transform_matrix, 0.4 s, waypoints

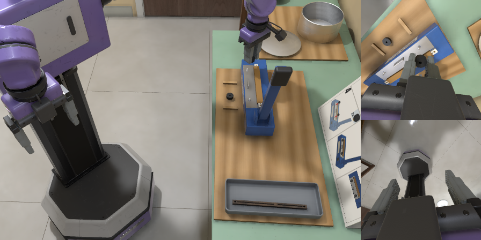R 395 -153 371, 0 0 -100, 0 -100 0, 94. L 371 540 132, 0 0 -100, 7 100 0, 23. Base. Camera 916 -250 957, -48 41 -78, 67 74 -3
right matrix: 1.000 0.000 0.000 0.395 0.000 -1.000 -0.001 -0.153 0.000 0.001 -1.000 0.371; gripper: 0.094
left matrix: -0.997 0.074 0.001 0.371 0.074 0.997 0.004 0.540 0.000 0.004 -1.000 0.132; gripper: 0.023
base: 0.000 0.000 0.000

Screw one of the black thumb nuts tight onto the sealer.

right matrix: 1.000 0.000 0.001 0.395 0.000 -1.000 0.001 -0.154 0.001 -0.001 -1.000 0.371
left matrix: -1.000 0.009 -0.004 0.366 0.009 1.000 0.003 0.536 0.004 0.003 -1.000 0.130; gripper: 0.000
